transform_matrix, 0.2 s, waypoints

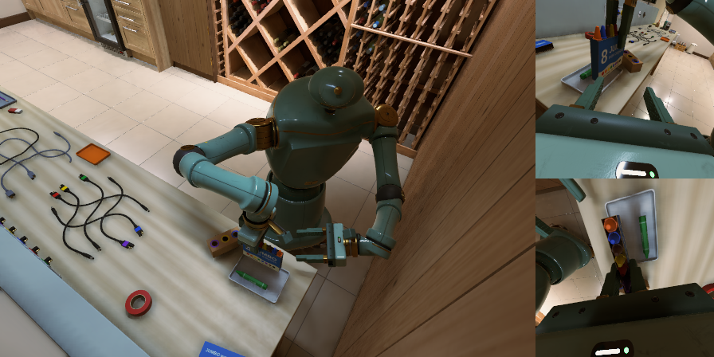R 568 -331 959, 0 0 -100, 76 -65 0, 17. L 574 -205 926, -30 -92 -25, -95 32 -1, 70. Camera 954 -421 1658, -65 18 -74, 22 97 4
right matrix: 0.651 0.759 -0.001 0.568 0.759 -0.651 0.004 -0.331 0.002 -0.004 -1.000 0.959; gripper: 0.017
left matrix: -0.083 -0.949 -0.305 0.574 -0.232 0.316 -0.920 -0.205 0.969 -0.006 -0.246 0.926; gripper: 0.070

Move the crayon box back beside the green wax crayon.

right matrix: 0.666 0.746 0.006 0.603 0.746 -0.666 0.000 -0.353 0.004 0.005 -1.000 0.959; gripper: 0.013
left matrix: -0.083 -0.948 -0.308 0.574 -0.230 0.319 -0.919 -0.205 0.970 -0.005 -0.244 0.926
